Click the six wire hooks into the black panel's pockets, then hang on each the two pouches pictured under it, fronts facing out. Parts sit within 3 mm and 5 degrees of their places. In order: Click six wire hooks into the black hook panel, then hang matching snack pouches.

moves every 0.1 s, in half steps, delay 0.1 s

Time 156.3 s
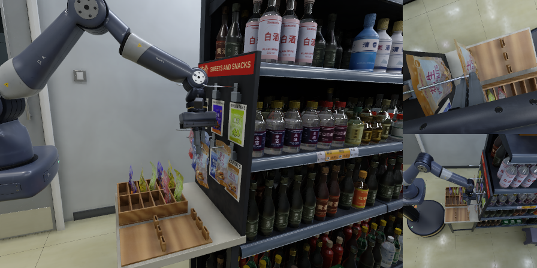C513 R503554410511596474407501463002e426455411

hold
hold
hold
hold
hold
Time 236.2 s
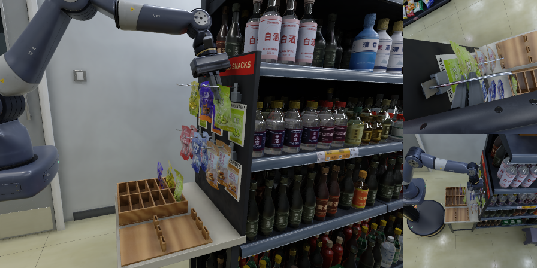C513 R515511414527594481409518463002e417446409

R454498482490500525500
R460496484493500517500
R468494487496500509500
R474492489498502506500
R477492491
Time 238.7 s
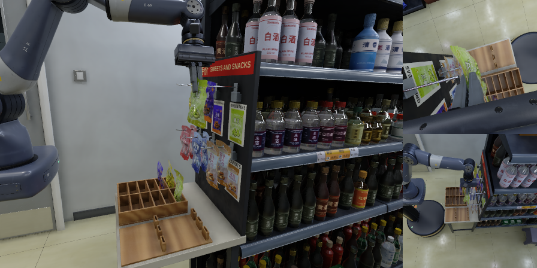C513 R500506409510596474407500463002e411441408

hold
hold
hold
hold
hold
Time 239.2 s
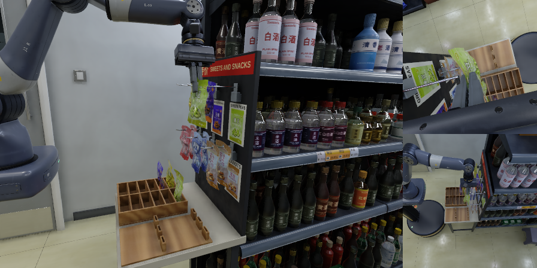C513 R500506409510596474407500463002e411441408

hold
hold
hold
hold
hold
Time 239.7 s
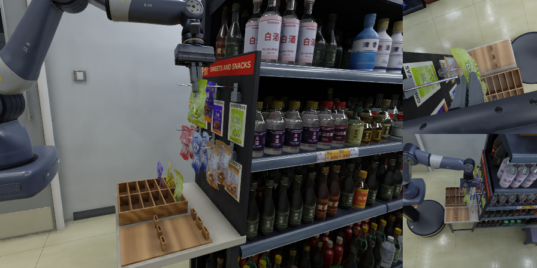C513 R500506409510596474407500463002e411441408

hold
hold
hold
hold
hold
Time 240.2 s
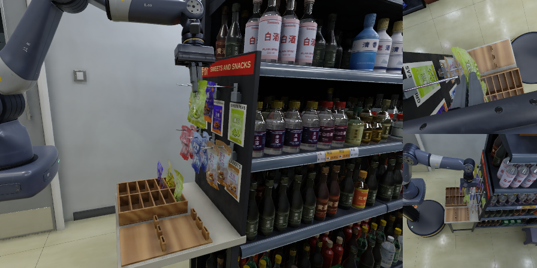C513 R500506409510596474407500463002e411441408

hold
hold
hold
hold
hold
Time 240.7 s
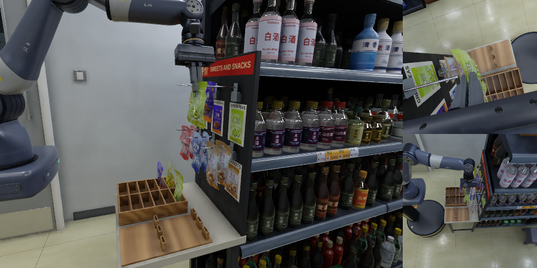C513 R500506409510596474407500463002e411441408

hold
hold
hold
hold
hold
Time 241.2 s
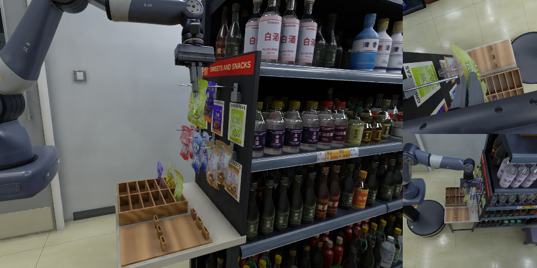C513 R500506409510596474407500463002e411441408

hold
hold
R504498498
R511500498
R513502499
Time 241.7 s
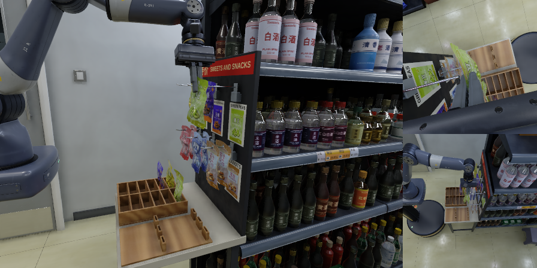C513 R500506409510596474407500463002e412442408

R509502501
R508502503
R508500503
R506500502
hold
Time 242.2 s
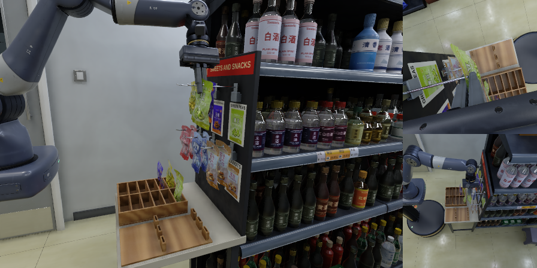C513 R504507410510596474407500463002e415444409

hold
hold
hold
hold
R500498500
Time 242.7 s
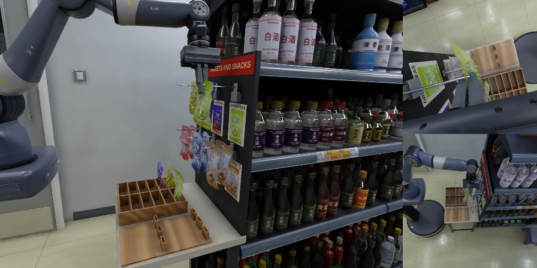C513 R504507410510596474407500463002e415445409

R512500504501500496500
R528504509502500490500
R541502514508500481500
R549498517510500475500
R549496517509500472500
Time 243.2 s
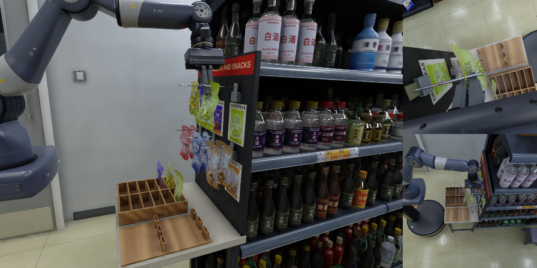C513 R510507413517596477407508463002e417446409

R549498517509500472500
R541496514510498475500
R531496512508498481500
R514496505502500490500
R503498500501500496500
